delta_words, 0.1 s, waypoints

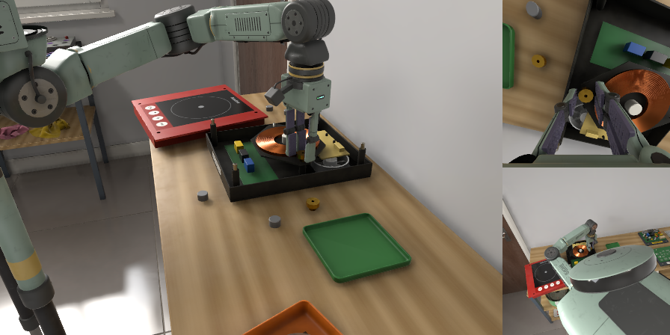R 92 370 717, 0 100 0, -55 0 84, 30. Base. Camera 441, -2 50 87, 100 3 0

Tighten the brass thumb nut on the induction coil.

R right 1 ccw 57 B500500500
